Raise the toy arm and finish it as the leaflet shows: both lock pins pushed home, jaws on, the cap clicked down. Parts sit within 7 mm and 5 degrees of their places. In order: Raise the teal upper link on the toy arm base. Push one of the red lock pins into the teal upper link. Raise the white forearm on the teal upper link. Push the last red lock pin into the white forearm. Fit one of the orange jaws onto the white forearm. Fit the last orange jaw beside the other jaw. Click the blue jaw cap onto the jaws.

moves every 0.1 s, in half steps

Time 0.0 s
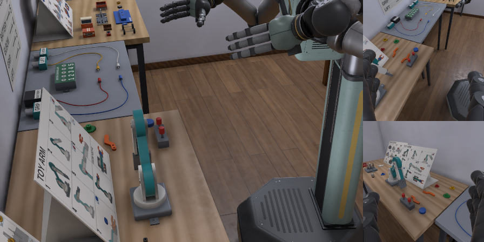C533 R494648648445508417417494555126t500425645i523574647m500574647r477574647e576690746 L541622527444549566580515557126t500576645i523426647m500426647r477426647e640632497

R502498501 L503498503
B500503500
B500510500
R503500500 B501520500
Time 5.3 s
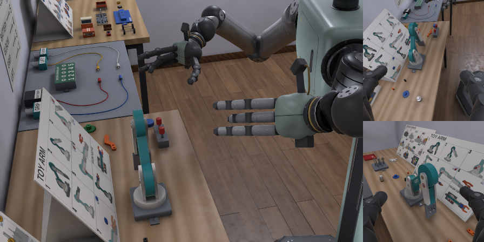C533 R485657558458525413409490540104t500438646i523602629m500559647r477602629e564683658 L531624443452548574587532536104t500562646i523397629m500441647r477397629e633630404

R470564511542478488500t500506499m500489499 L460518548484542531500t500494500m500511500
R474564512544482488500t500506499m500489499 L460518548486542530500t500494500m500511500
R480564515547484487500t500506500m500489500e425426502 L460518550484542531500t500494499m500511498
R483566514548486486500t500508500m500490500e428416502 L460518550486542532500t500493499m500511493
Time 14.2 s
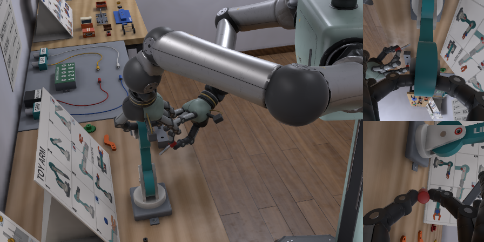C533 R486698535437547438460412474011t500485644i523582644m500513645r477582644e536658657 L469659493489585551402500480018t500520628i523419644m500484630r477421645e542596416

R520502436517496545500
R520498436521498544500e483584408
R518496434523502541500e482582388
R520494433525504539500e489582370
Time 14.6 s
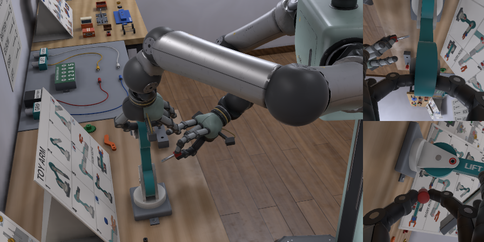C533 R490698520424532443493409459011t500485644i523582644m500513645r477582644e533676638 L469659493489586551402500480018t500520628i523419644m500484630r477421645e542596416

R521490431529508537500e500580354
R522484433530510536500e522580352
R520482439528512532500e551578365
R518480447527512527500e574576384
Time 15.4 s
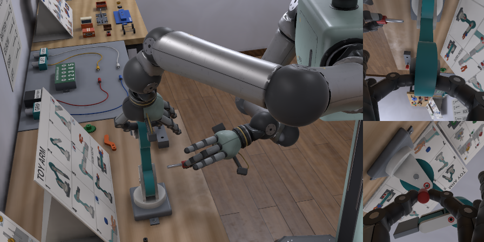C533 R496694502411521460514429431011t500485644i523582644m500513645r477582644e549702597 L469659492489585551402500480018t500520628i523419644m500484630r477421645e542597416

Lt500485492i500501500m500525482r500501500
R501498498
Lt500489494m500520487
R497498497500500503500e503500503 Lt500496498m500508496r500499500
R491496495e507502504 Lt500501500i500499500m500501500
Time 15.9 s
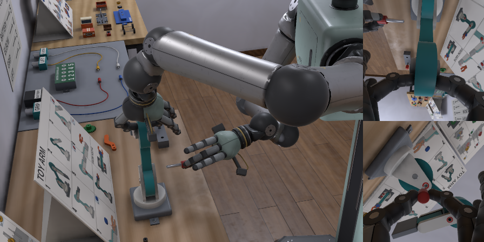C533 R495694502410520460515429431011t500485644i523582644m500513645r477582644e550702597 L469659492489586551402500480018t500520628i523420644m500484630r477422645e542596416

R485496493499500504500e503502505 Lm500499500
R481496492499498504500e499500507 Lt500501500
R480494493499498504500e500500506 L503500500m500500499
R484496497e503502505 Lt500503499m500498499
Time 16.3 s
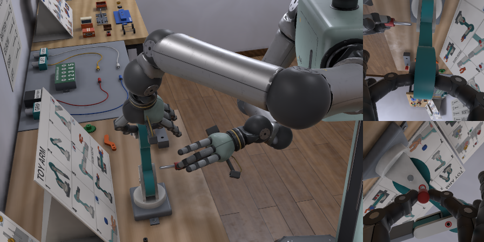C533 R491693499410518460517430431011t500485644i523582644m500513645r477582644e551703597 L469659491489586551402500479022t500522629i523419644m500482630r477421645e542597415

R490498499e507504504 Lt500508501i500493496m500493500r500492496
R494498500e512506502 Lt500511501i500487492m500488500r500486492
Lt500506501i500484489m500492501r500483489
Li500488491r500485489
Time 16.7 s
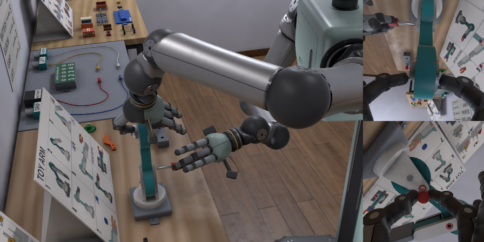C533 R489693499410517460518430431011t500485644i523582644m500513645r477582644e553704597 L469659491489586551402500479040t500530629i523408637m500473630r477409638e542597415

Li500491493r500490492
Li500494495r500494495
Li500496497r500496497
hold
Li500499499
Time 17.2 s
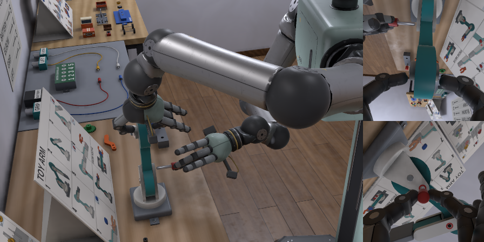C533 R489693499410517460518430431011t500485644i523582644m500513645r477582644e553704598 L469659491489586551402500479041t500530629i523398629m500472631r477397629e542597415

R502496504 L502498504
hold
hold
hold
R499500502e504502501 L503494503t500501500m500499500
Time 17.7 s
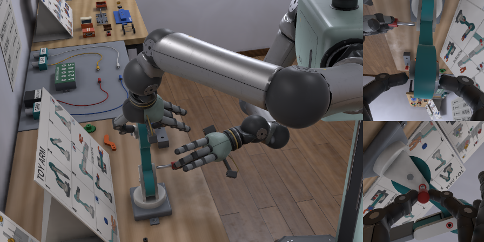C533 R489693500410517460518430431011t500485644i523582644m500513645r477582644e553704598 L469659491489586551402500479041t500530629i523398629m500472631r477397629e542597416

R496500502e512506502 L503488503t500504501m500495501
R492498501e510506501 L502476507497500500500t500508506m500492506
R486498498e506502500 L500468516493500499500t500511510m500489510
R481498497e497498500 L497468531487502497500t500510512m500490512
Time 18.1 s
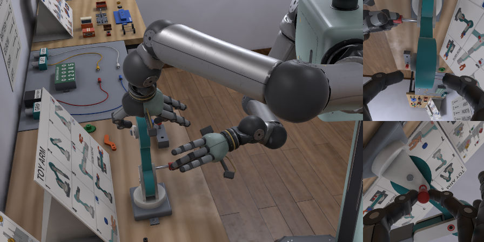C533 R487693499410517460518430431011t500485644i523582644m500513646r477582644e555705598 L469655493489587549402500479056t500537635i523398629m500464637r477397629e541594418

R480498499 L494478547481502495500
R476498498 L490498565474500494500t500503505e448452587
R473498495 L487518578470500493500e439454610
R473498495 L486538582467500493500m500500501
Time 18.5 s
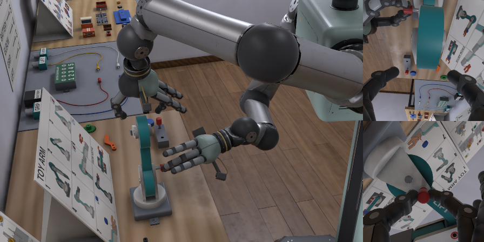C533 R481693498410517460517430431011t500485644i523582644m500513646r477582644e552704597 L466655505494594533402501480069t500544644i523398629m500457645r477397629e531584436

R478498498 L484552581467500493500
R490498499 L486562579465500495500t500500499
L487562575467500496500
L489558566474500497500
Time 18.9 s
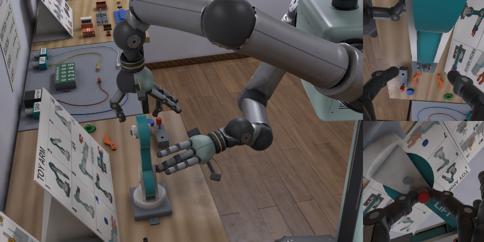C533 R478693498410517460518430431011t500485643i523582644m500513646r477582644e551703597 L463667522500600508402501480070t500544643i523398629m500457645r477397629e518583466

Rt500526486i500499500m500461475r500499500 L490550552480500499500
L495534535487498500500
Ri500498501r500498500 L499522520493498499500
Ri500497501r500497501 L501508508497500500500
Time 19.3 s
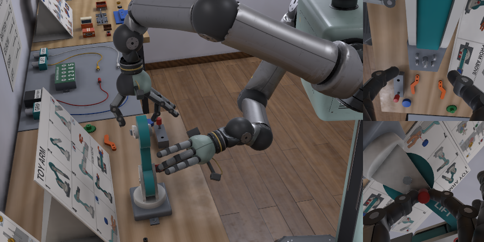C533 R478693498410517459518430431011t500485643i523581644m500513646r477580644e551703597 L461676530501600497402500479070t500544643i523398629m500457645r477397629e514587483

hold
hold
hold
hold
L500500500
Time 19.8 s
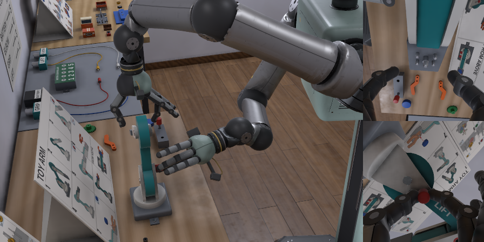C533 R478693498410517459518430431011t500485643i523578645m500513646r477578645e551703597 L461676530501600496402500479070t500544643i523398629m500457645r477397629e514587483

L500500497
L501500498
hold
hold
R497498500t500514494m500478490 L503504500
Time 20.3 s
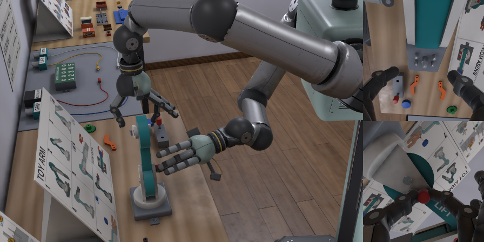C533 R478693498410517459518430431011t500485643i523578645m500513646r477578645e551703597 L461676530501600496402500479070t500544643i523398629m500457645r477397629e514587483

Rt500499500m500499500 L503512500
Rm500500501 L503524500
Rm500500499 L501530498
Rt500499500m500500499 L501528498
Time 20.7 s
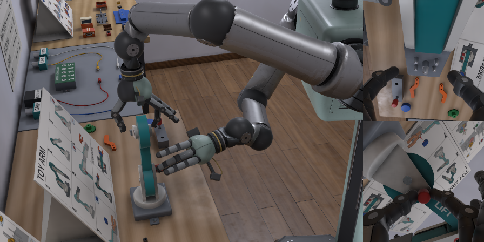C533 R478693498410517460518430431014t500484643i523578645m500516647r477578645e551703597 L461681530501600496402500480070t500544643i523398629m500457645r477397629e513590483

Rm500500499 L503522500
Rt500494501i500502499m500504500r500502499 L502514501
R500498500t500489501i500512494m500508500r500512494 L502506501
R506498502t500487502i500514492r500514492
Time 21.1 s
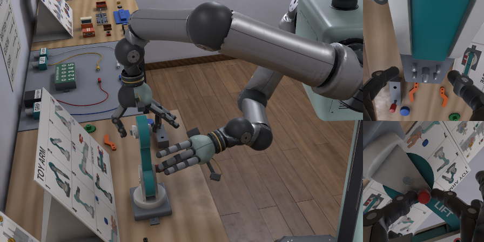C533 R478693498410517460517430431021t500481643i523581644m500519646r477582643e551703597 L461685530501600496402500479070t500544643i523398629m500457645r477397629e512592482

R513498506t500487502i500514492r500514492
R527502517496496499500t500493501i500513491r500513491
R540506531490492497500t500501500i500511492r500510492 L503498500
R545510556482488490500i500507494r500506494
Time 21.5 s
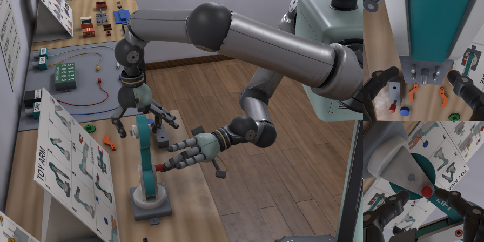C533 R482693500411517457518428433036t500471645i523597634m500524646r477597634e554704603 L461685530501600496402500479070t500544643i523398629m500457645r477397629e512592482

R543514580475484487500r500504497e515484638
R536514600469480484500t500502500i500501499e513456675
R528512610464478480500i500504497e514426689
R520508613465478476500e517400682
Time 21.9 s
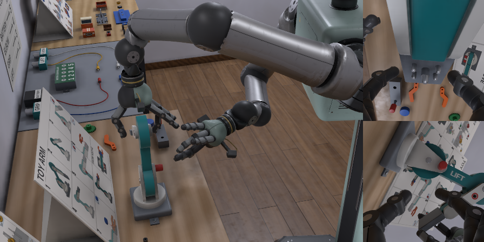C533 R491696521420516442516412455033t500474645i523601631m500524646r477603629e558696637 L461685530501600496402500479070t500544643i523398629m500457645r477397629e512592482

R516502612466478472500i500502498e520382663
R506498604470480464500e519372636
R497496594475482458500e518372609
R487492581483486452500 L503498497502500501500
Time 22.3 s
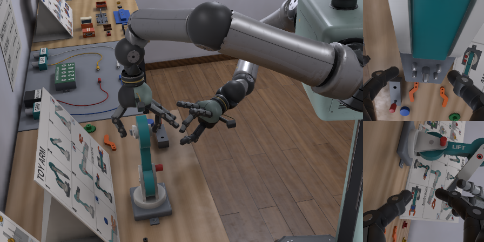C533 R493697544434519428497403477033t500474645i523603629m500524646r477602629e563670667 L461685530501600496402500479070t500544643i523398629m500457645r477397629e512592482

R480492567491492448500
R476492553498498446500
R473492548504504446500
R472492542508508447500
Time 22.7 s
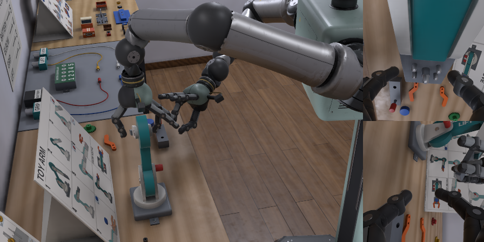C533 R488696557447540426459411481033t500474645i523603629m500524646r477602629e562652676 L461685530501600497402500479070t500544643i523398629m500457645r477397629e512592481

R472494537510512448500
R472494534512516448500
R472494534517520449500
R471494531518522450500
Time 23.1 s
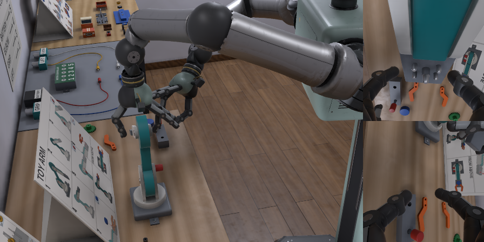C533 R483695564457561434430431481033t500474645i523603629m500524646r477602629e553645674 L461685530501600497402500479070t500544643i523398629m500457645r477397629e512592481

R474498531517524452500e430472465
R478500529517526454500
R478500529519528456500
R481502526520530457500
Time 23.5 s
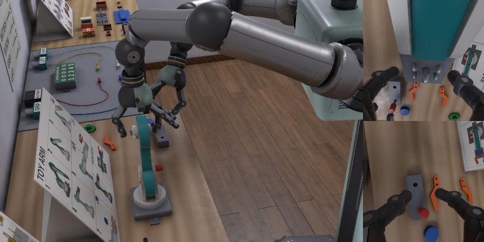C533 R477695573474583451406466493033t500474645i523603629m500524646r477602629e539640666 L461685530500600497402500479070t500544643i523398629m500457645r477397629e512592481

R482502524522530458500e433460446
R485502524521528463500e443444452
R488502521519526469500e457440458
R493502515514520478500e466456466
